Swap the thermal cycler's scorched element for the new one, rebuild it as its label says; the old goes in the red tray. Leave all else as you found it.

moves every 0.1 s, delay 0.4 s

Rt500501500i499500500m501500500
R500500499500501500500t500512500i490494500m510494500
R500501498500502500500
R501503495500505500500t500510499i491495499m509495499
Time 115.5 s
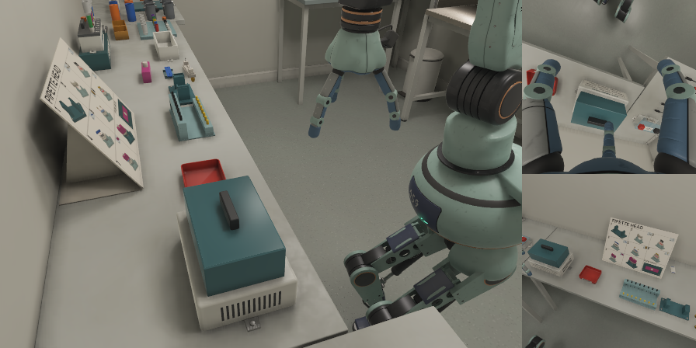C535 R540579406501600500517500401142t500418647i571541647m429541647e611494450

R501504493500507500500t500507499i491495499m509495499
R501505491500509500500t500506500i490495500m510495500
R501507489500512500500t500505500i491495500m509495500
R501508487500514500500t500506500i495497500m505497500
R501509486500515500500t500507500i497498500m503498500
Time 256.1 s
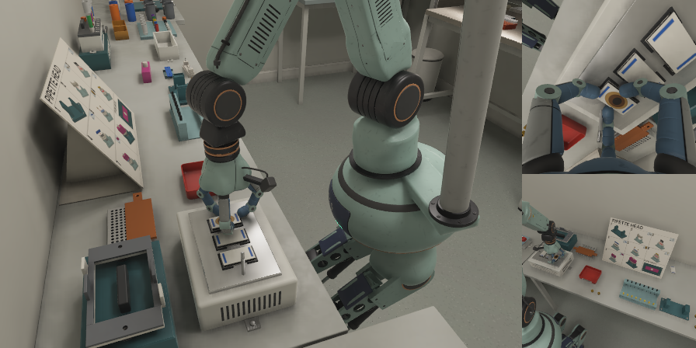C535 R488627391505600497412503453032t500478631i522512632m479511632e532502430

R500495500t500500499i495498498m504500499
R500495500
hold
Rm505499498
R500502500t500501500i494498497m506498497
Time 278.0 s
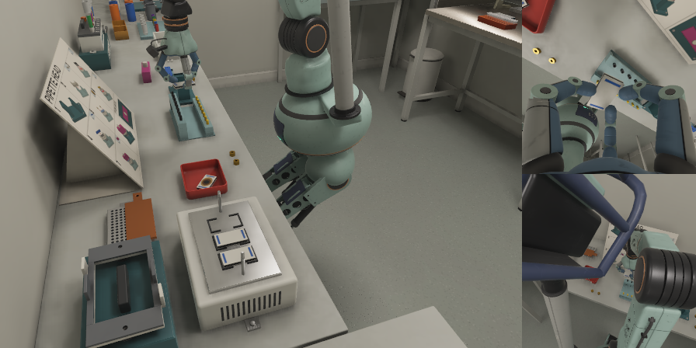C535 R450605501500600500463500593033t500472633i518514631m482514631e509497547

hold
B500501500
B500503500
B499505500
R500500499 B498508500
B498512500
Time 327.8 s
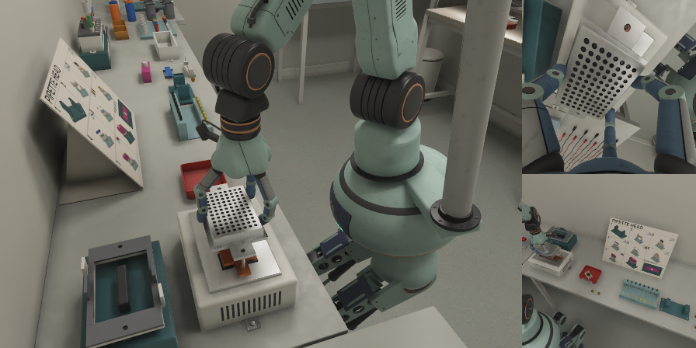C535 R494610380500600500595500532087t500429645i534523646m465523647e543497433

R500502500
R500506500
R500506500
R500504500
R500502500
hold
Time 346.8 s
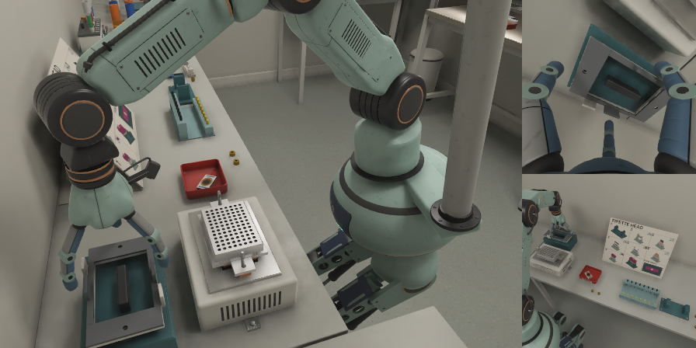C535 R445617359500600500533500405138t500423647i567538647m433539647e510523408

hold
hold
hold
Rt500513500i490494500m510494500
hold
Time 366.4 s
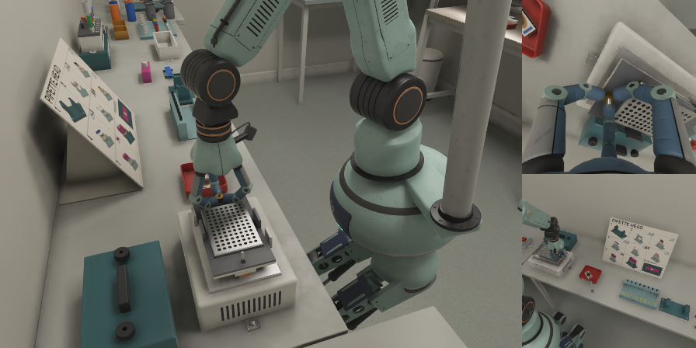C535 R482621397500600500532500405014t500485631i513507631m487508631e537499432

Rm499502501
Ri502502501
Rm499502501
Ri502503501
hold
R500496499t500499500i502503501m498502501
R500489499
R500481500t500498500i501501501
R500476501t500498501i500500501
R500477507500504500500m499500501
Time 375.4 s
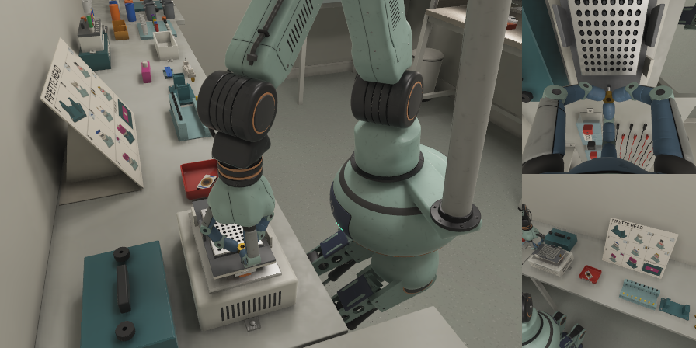C535 R495614358500600500598500480012t500485631i511507631m488507631e535503419

hold
hold
hold
R499504500
R499507500
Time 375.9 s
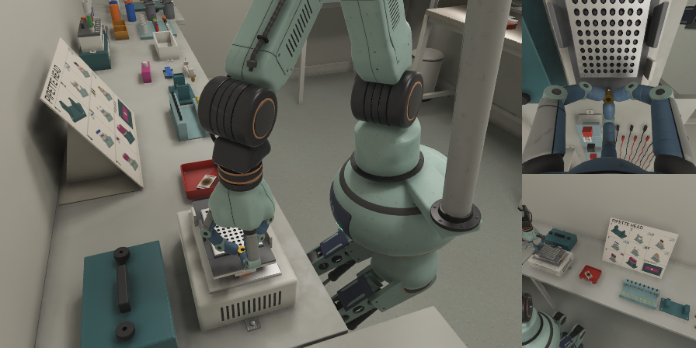C535 R495616359500600500598500480012t500485631i512507631m488507631e535503418

R500508500
R500506500
R500504500
hold
hold
hold
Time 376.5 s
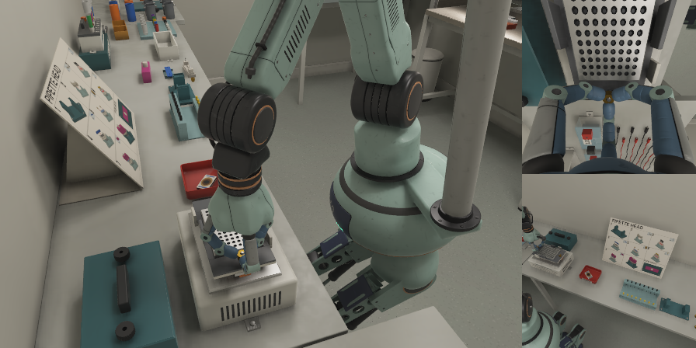C535 R495619359500600500598500480012t500485631i512507631m488507631e534504417

R500502500
R500504500
R500503500
hold
hold
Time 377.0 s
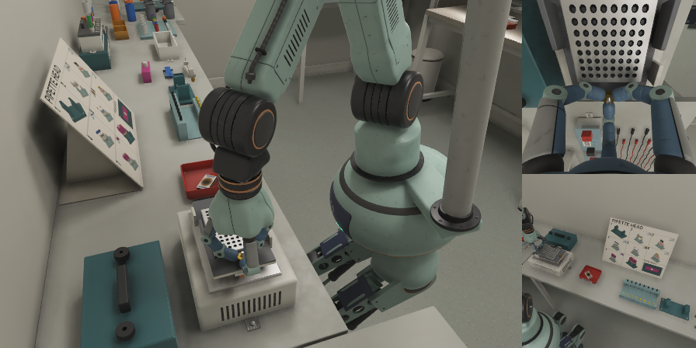C535 R495620358500600499598500480012t500485631i512507631m488507631e534504417

Rt500501499i498499499m502500499
Rt500501500i499500500m501500500
Rt500498500i502501500m498501500
Rt500496500i504502500m496502500
Rt500496500
hold
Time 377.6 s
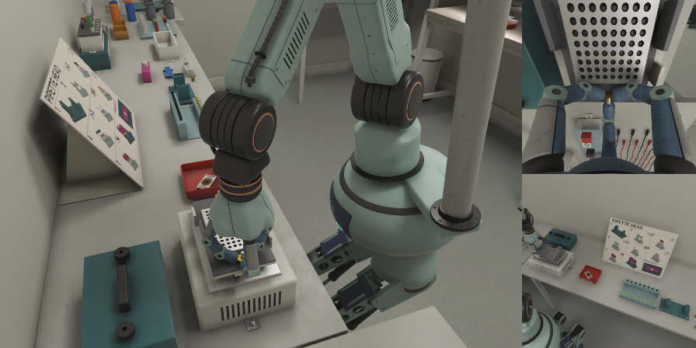C535 R495621359500600500598500480012t500485632i512507631m488507631e533504416

Ri502501501m498501501
Rt500499501
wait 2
R500495500t500499500
R500488500
R500479501
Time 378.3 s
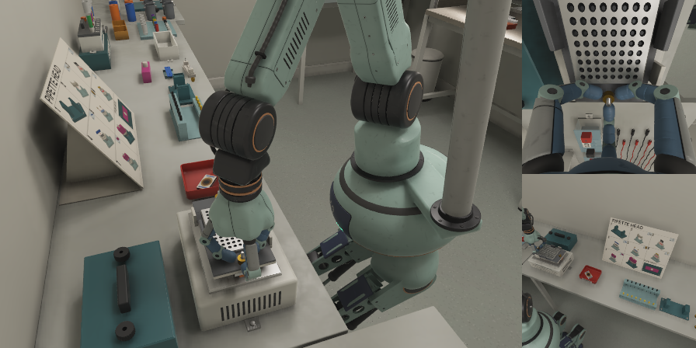C535 R495621358500600500598500480022t500480632i516509632m484509632e533504416

R500474500i501501500m499501500
R500478500
R500485500m499501501
R500492500i501500501
hold
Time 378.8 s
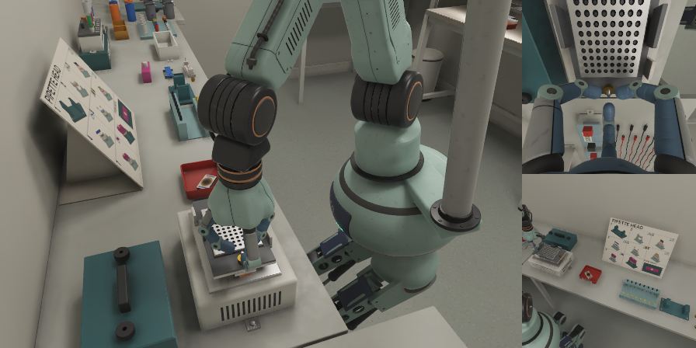C535 R495612359500600499598500480023t500480632i517510632m483510632e536502420

R500500500
hold
Rt500500501
Rt500493507i506504506m494503506
Rt500476514i522513514m477513514
Rt500456515i538522515m462522515
Rt500453507i544525507m456525507
Rt500463499i532519499m468518499
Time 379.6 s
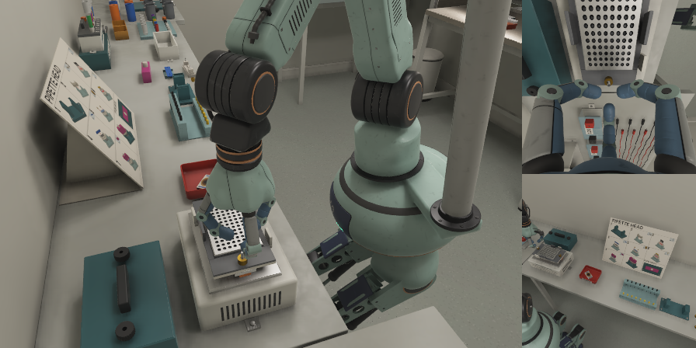C535 R495608359500600500598500480026t500479633i518510633m482511633e537501421

Rt500481497i517510497
Rm494504498
hold
hold
R499497500500501500500t500506500i495497500m506496500
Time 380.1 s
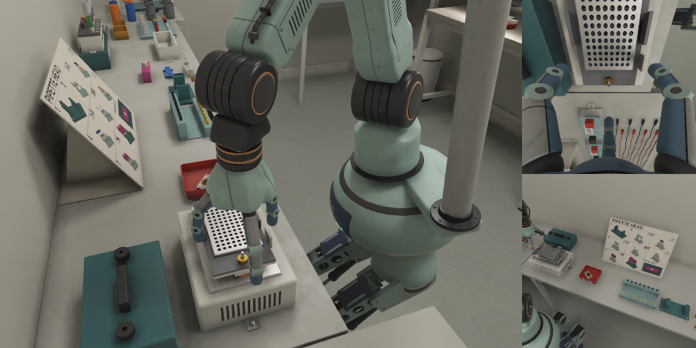C535 R495608359500600500598500480140t500422648i567539648m433539648e537501421

R498494500500502500500t500513500i489494500m511493500
R493492502500503500500t500512500m510494500
R488492503500505500500t500509500i491495499m510494500
R482493503500508500500t500506500i491495500m510494500
R477496504500511500500t500504500i491494500m510494500
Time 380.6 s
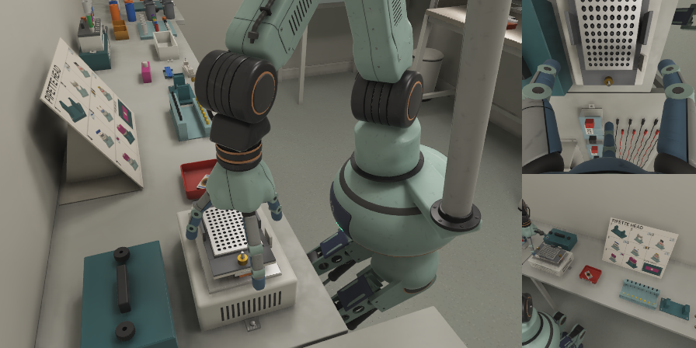C535 R495607359500600500598500479140t500422647i568539647m433539647e537501422

R473499505500512500500t500505500i490494500m510494500
R472500506500512500500t500507500i491494500m510494500
R473501506500512500500t500508500i490494500m510494500
R473502505500512501500t500508500i490494500m510494500
R473502505500512501500t500508500i490494500m510494500
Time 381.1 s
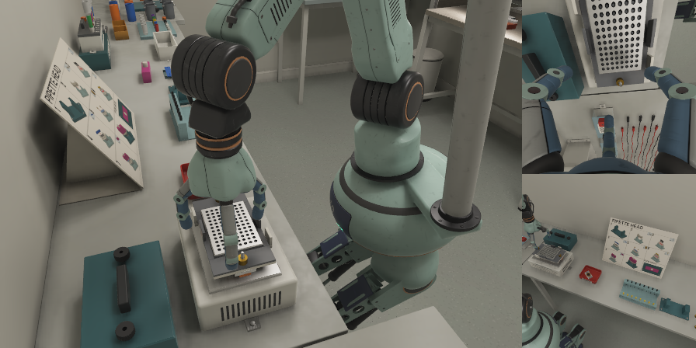C535 R486604360500600499594500465106t500436647i552530647m449529647e534503421

R472501505501513500500t500509500i490494500m511494500
R473501505500513500500t500508500i489494500m511494500
R473502505500512501500t500511500i489494500m511494500
R472502506500512501500t500512500i494496500m505497500
R472502505500512500500t500513500i495497500m504498500
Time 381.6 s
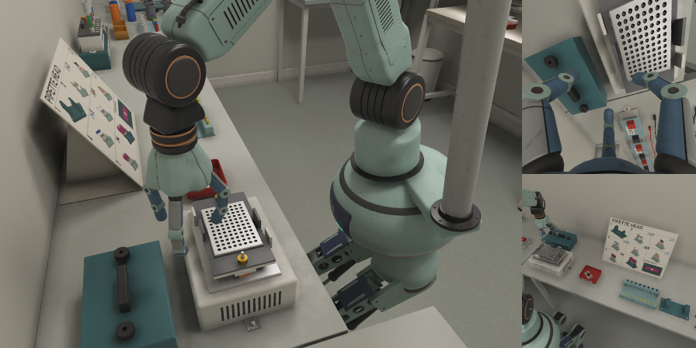C535 R472605363500600499584500446078t500447647i539522647m463521647e529506419

R472503505500512500500t500513500i496498500
R474505505500512500500t500511497i484491494m515491494
R476509505500512501500t500505500i498499500m501500500
R477513505500511501500t500501500
R481518503500508500500
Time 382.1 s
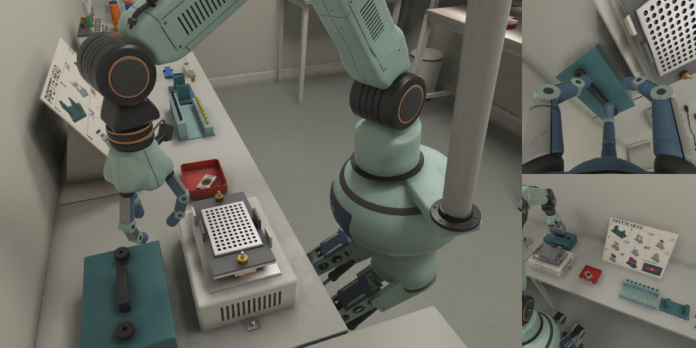C535 R455606366500600500568499426045t500466647i526515647m476514647e519513416

R486520502500506500500
R491519502500504501500
R495517501500502501500m499500500
R498512500500501500500
R499508500
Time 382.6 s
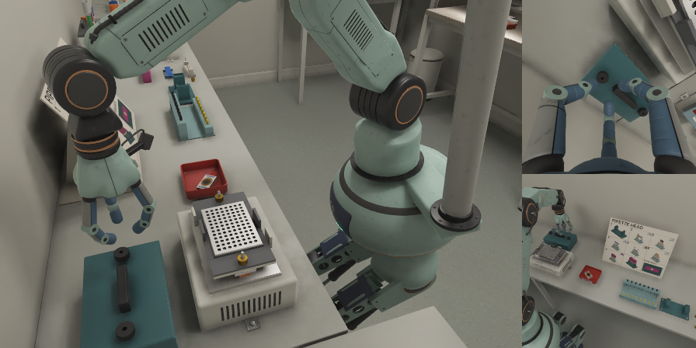C535 R443613369501600500552500415037t500473646i522513647m478513647e511520413

R499504500
hold
hold
hold
hold
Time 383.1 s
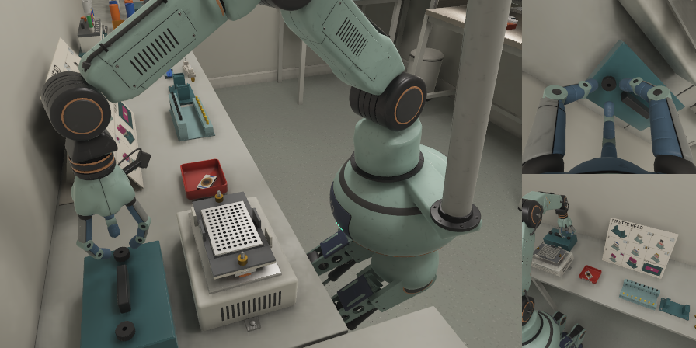C535 R441620369500600500550500413038t500473646i523513647m477513647e508522412

R500508499
R500515499
R500515499
R500511500
R500506500
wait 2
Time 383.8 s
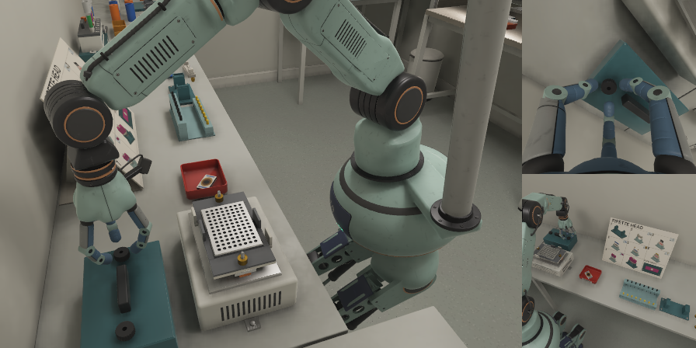C535 R441624369500600500550500413038t500473646i523513647m477513647e507524411

hold
Rt500511500i495497500m510495500
hold
Rt500505500i495497500m505497500
Rt500503500i495497500m503498500
Rt500503499i495497498m505497498
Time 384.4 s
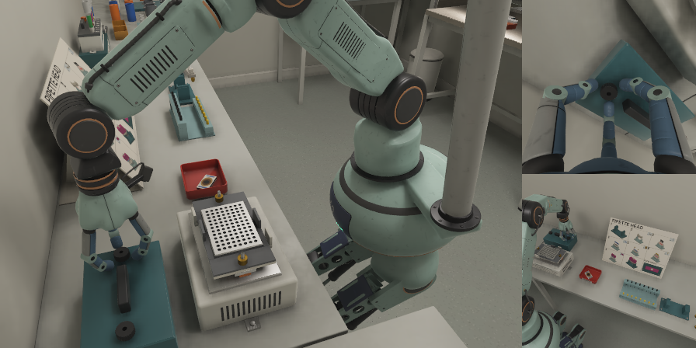C535 R441626369500600500550500413034t500476647i522513647m478513647e507525411

Rt500509496i490495495m511494494
Rt500509496i489494494m512493494
hold
hold
hold
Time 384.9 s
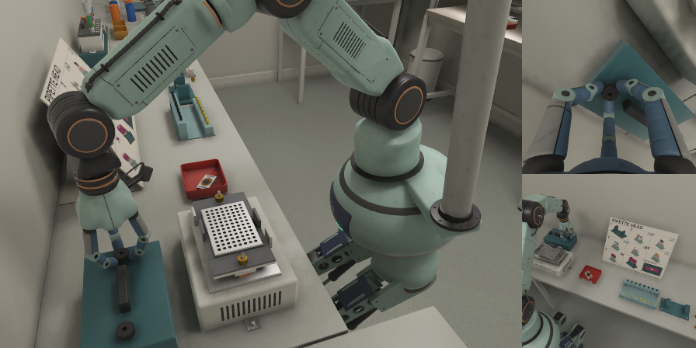C535 R441626369500600500550500413021t500482647i518510647m484509647e507525411

R500492500
R501484501
R503478502500498501500
R506475504500494500500
R516475511500484500500
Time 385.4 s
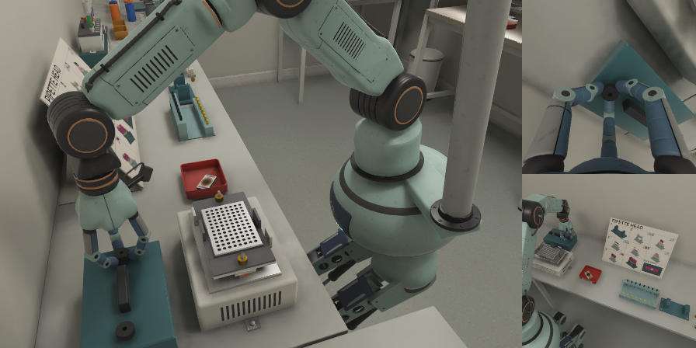C535 R441625369500600500550500413021t500483646i518510647m485509647e507524411

R525477518500475500500
R531479522501470500500t500509496m511493494
R532483522501468499500t500510495i488494493m512492493
R530487520501470499500t500511495i486493493m514491492
R527490519500473499500t500512495i485492493
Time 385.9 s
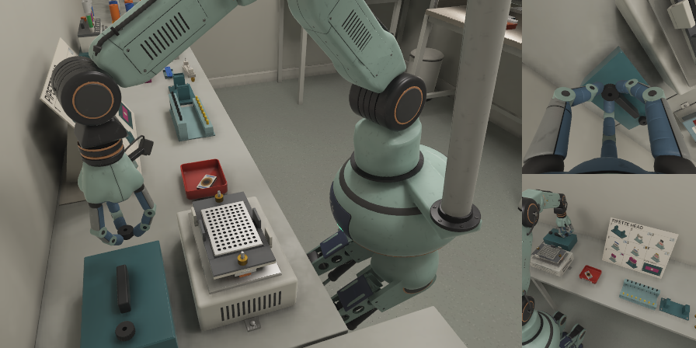C535 R447613373499600499568500426021t500483646i518510647m485509647e515515417

R528493520500471499500i486492493
R530495522501469500500
R532496523501468500500
R533497523501467499500
R530502520501470499500
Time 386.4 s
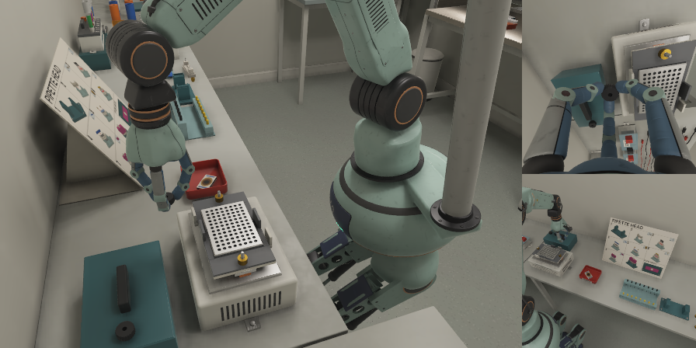C535 R464606384500600499597500474020t500483646i517510646m485509646e529503427

R525508517500475500500
R515513511500485499500
R506514505500493499500
R501510500
hold
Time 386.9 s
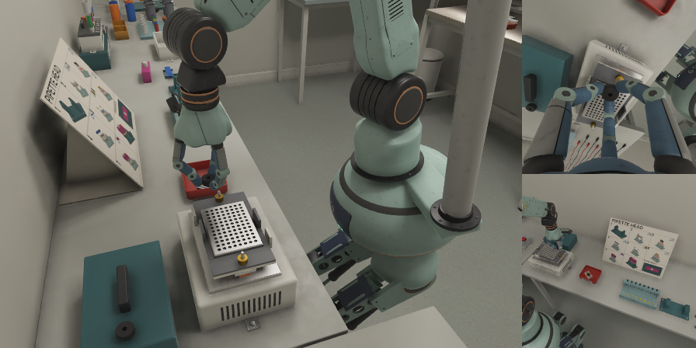C535 R480606396499600500596501530020t500483646i517510646m485509646e543497436

hold
hold
hold
R499500500
R498500500
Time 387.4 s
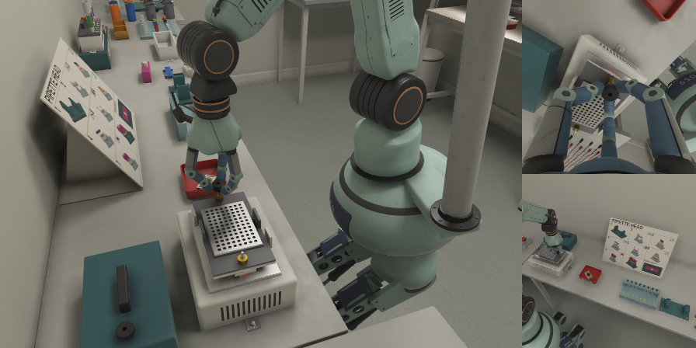C535 R482610397500600500594500535020t500483646i517510646m485509646e542497436

R499501500
R500502500
R500503500
R500503500
R500503500
R500503500
hold
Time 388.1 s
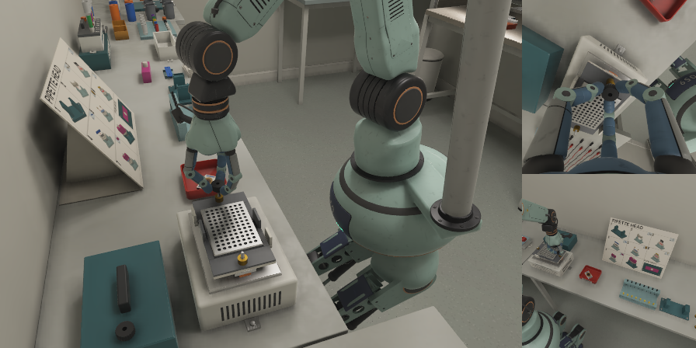C535 R481611397500600500594500535020t500483646i517510646m485509646e542497435

R500501500
hold
hold
hold
R500501500
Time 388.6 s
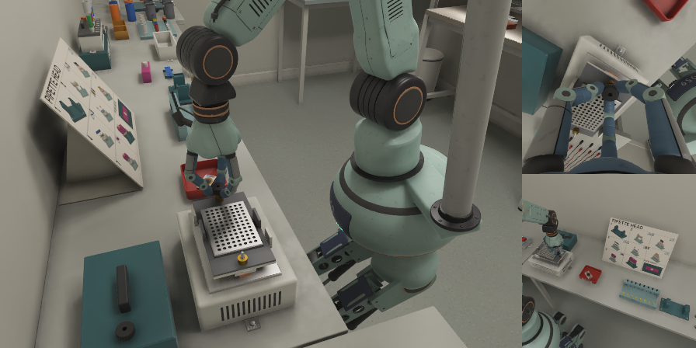C535 R482612397500600500594500535020t500483646i517510646m485509646e541498435

R500502500
R500503500
R500503500
R499502500501503500500
R499500500501507500500t500511494i485493493m514489492
R499500500500515500500
R499500500499526500500
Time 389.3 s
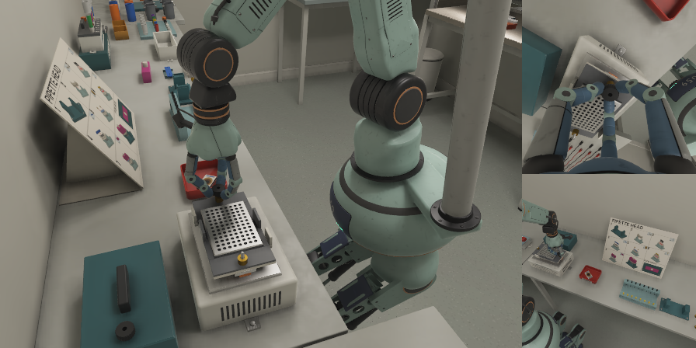C535 R482613397500600500594500535020t500484646i517510646m485509647e541498435

R500500500500539501500
R500500500500550501500
R500500500500554500500
R500500500499556500500
R500500499499555500500
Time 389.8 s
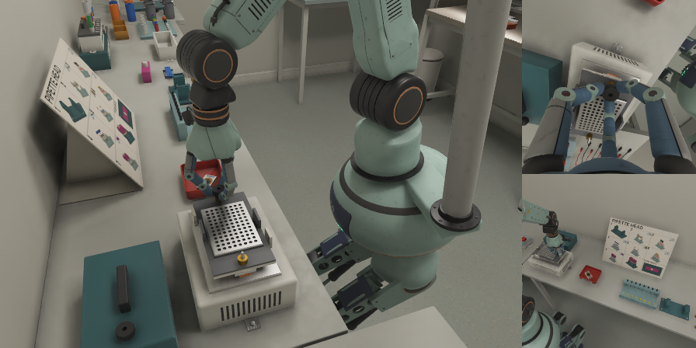C535 R481613397500600500600500496020t500484646i517510646m485509647e540498434

R500500499500556500500
R500500499500556500500
R500500499499556500500
R500500499499556500500i485495493m512491493
R500500499500556500500
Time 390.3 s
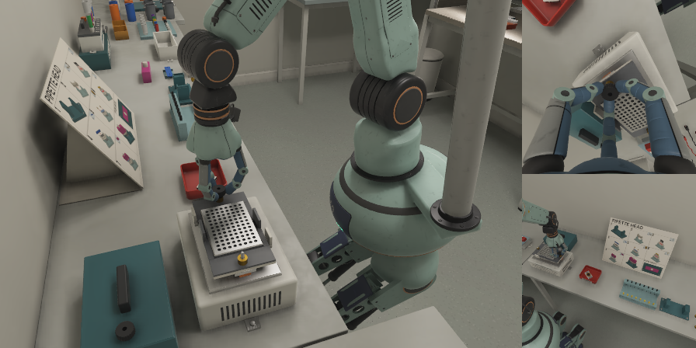C535 R481613397500600500548500412020t500483646i518509646m486508646e540498434

R499500498500556500500
R499500498499555500500
R499500498499556501500
R499500498500556501500
R499500498499555500500
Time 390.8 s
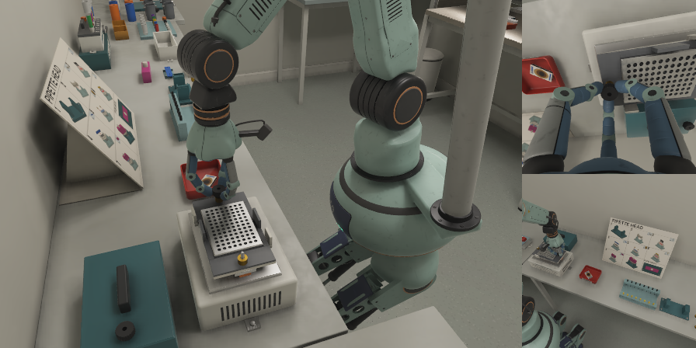C535 R482613398500600500457500410020t500482646i517508646m485508646e540498434

R499500498499556500500
R499500498499556501500i488495494m515493492
R498500498500556501500
R498500499499555500500
R498500499499556500500
